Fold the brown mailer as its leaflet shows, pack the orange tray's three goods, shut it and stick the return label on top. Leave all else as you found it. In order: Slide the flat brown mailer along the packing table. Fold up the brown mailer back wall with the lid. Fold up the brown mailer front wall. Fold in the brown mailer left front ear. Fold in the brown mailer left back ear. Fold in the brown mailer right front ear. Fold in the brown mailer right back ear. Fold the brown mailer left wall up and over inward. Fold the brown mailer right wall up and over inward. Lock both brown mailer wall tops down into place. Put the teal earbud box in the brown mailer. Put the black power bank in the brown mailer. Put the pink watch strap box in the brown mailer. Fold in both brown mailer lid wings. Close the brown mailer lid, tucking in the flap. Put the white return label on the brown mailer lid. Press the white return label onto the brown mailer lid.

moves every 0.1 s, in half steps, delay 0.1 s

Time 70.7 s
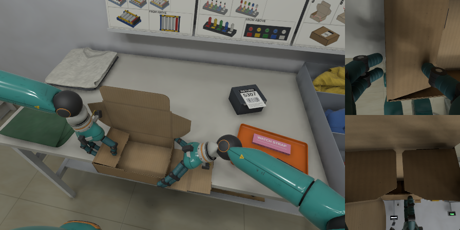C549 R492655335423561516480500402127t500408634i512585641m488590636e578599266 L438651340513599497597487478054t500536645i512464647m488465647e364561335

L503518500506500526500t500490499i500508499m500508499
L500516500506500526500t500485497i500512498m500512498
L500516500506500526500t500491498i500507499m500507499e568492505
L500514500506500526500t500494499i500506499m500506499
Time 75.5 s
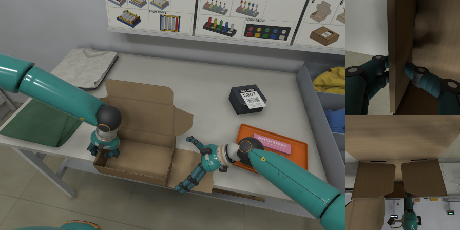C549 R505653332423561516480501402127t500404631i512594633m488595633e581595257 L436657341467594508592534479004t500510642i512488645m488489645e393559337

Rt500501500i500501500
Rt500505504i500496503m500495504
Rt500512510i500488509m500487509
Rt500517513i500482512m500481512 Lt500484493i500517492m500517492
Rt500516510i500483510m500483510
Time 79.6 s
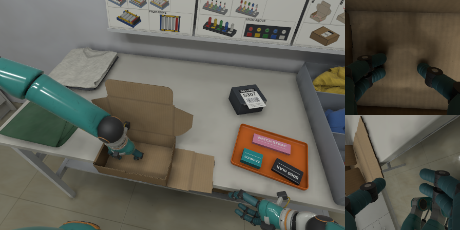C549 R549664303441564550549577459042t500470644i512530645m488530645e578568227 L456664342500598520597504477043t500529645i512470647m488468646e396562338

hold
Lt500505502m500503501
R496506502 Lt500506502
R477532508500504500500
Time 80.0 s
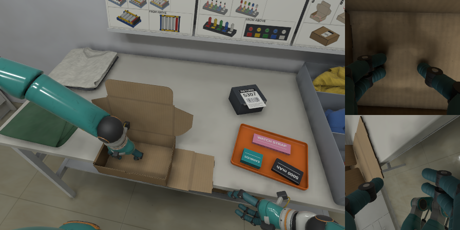C549 R549665303442564550549577459054t500464646i512535646m488535647e578568227 L456664342500598520597504477043t500530645i512470647m488469646e396562338

R459558515500506500500 Lt500506502
R458560516500504500500 Lt500507502
R464550516500504500500
R474532516
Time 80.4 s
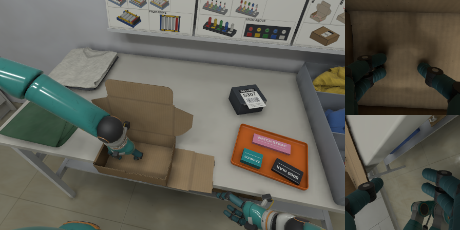C549 R541676305443564551548577457055t500464646i512535646m488535647e581575232 L456664342500598520597504477044t500530645i512470647m488469647e396562338

R482516514
R488502516500498500500 Lt500508502
R494492518500494500500 Lm500503501
R498482516498492496500
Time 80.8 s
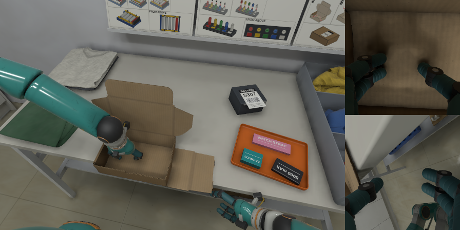C549 R537678308443564551548577457055t500464646i512535646m488535647e582580236 L456664342500598520597504477044t500530645i512470647m488469647e396562338

R500474510493490492500
R501466506489488487500 Lt500508502
R502464504487486483500t500499500 Lt500509501
R502468504485486479500 Lm500502500
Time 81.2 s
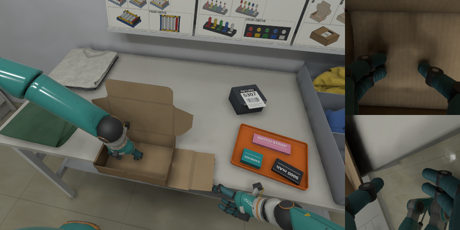C549 R537672310444571543557571458054t500465645i512535646m488535647e581577235 L456664342500598520597505477044t500531645i512470647m488470647e396562338

R502474507482486474500t500498500
R502480507481486471500
R502482507481486469500
R501482508481488469500t500497500 Lt500509502
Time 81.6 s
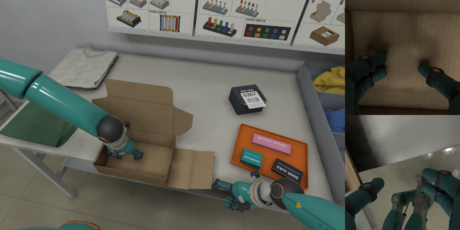C549 R538666310455585527573553457053t500465645i512535646m488535647e580574234 L456664342500598520597505477044t500531645i512470647m488470646e396562338

R499480509486492475500t500496500
R493478510492496484500t500495501
R486478509494498491500t500494501
R479476509496500495500 Lt500509503m500501501
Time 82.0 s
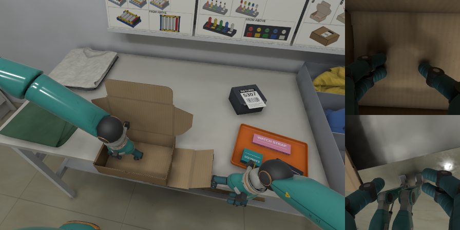C549 R538662310468593517583536457053t500466645i512535646m488535647e581575237 L456664343500598521597505478044t500531645i512470647m488470646e396562338

R473478510499500502500t500493501
R467484511501500506500
R467500511503500510500t500493500 Lt500510502
R471516509503500512500t500494500
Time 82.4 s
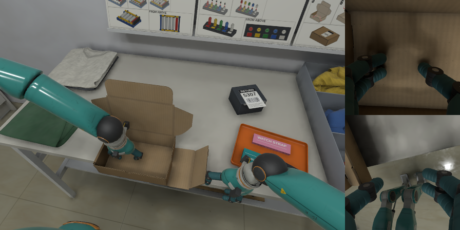C549 R532657311467593518582537458055t500463646i512535646m488535647e581574238 L456664343501598521597504478044t500531646i512470647m488470647e396562338

R475532507503500512500
R478540503503500510500 Lt500510502
R480530503t500499500
R482512504t500501500
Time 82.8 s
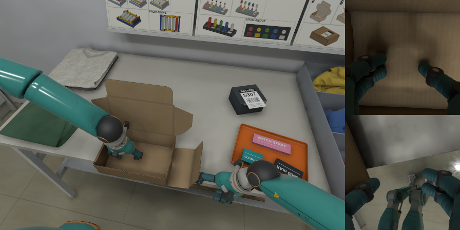C549 R527663313460589521579545459060t500459646i512535646m488535647e581577241 L456664343501598520597504478044t500531646i512470647m488470647e396562338

R485490507498500493500t500502500e498498516
R486472509492500487500t500503500 Lt500510501
R483460513491498481500t500503500
R481456513489496477500 Lm500501500
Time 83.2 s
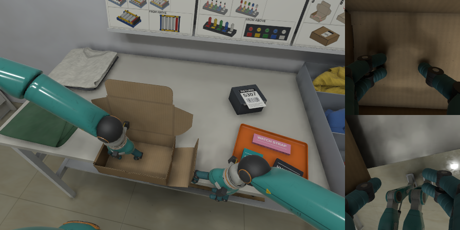C549 R524660314466592518582539458057t500461646i512535646m488535647e581578244 L456664343500598520597504478044t500531645i512470647m488470647e396562338

R475456517489496477500t500502500 Lm500499500
R472458522490494480500
R467460525492488484500
R459466529494486488500t500500499
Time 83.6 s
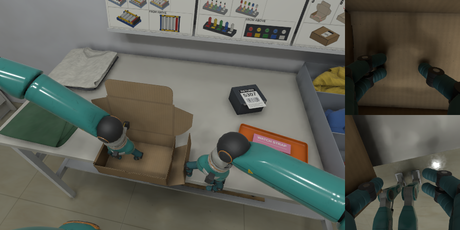C549 R518650317480597510589523459055t500464646i512535646m488535647e580579255 L456664343500598520597504478044t500531645i512470647m488470646e396562338

R441468536500486497500e477504575 Lm500500501
R429470542502484507500e474502570
R428482541503486510500t500497500e472506566
R433500538503488510500 Lt500509502
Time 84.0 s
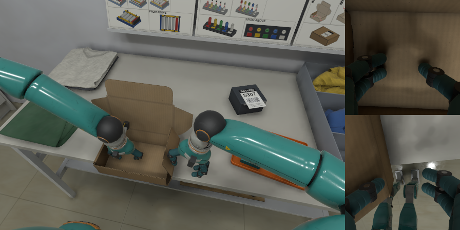C549 R505643324479598507593522470053t500466645i512535646m488535647e575580270 L456664343500598520597504478044t500531645i512470647m488470646e396562338

R439518532501488508500t500496501
R447530525501490506500
R469524515t500494501
Rt500496501
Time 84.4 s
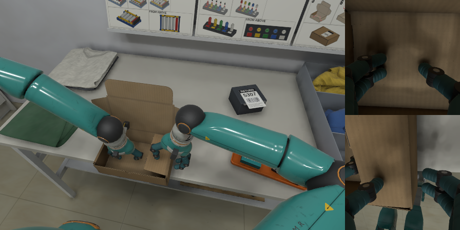C549 R492646330474596506594527478055t500464645i512535646m488535647e569585283 L456664343500598520597504478044t500531645i512470647m488470646e396562338

R502504501 Lm500499502
R502502501499500502500 Lt500509503
hold
R502504501500500500500t500501500 Lt500508502
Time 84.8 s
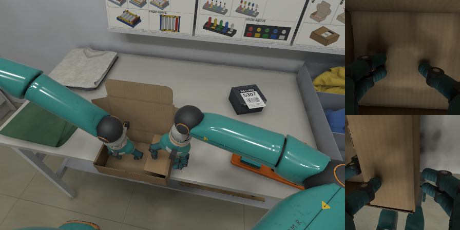C549 R492647330473596506593528478058t500461646i512535646m488535647e569585284 L456664343500598521597504478044t500531645i512470647m488470647e396562338

hold
hold
R500502503t500502500
hold
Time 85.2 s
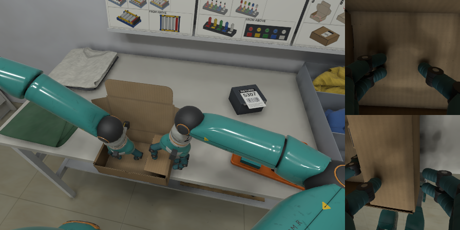C549 R492647330473596507593528478058t500461646i512535646m488535647e569585284 L456664343500598520597504478044t500531646i512470647m488470647e396562338

Rt500503500 Lm500498501
hold
hold
Rt500503500
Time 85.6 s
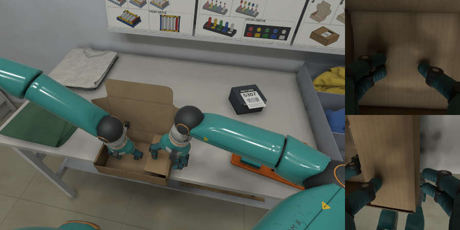C549 R492647331473596507593528478056t500462646i512535646m488535647e569585284 L456664343500598520597504478044t500531645i512470647m488470647e396562338

Rt500502500 Lm500498500
R498508506499498492500
R494514508497496480500t500502499
R491516509493498475500
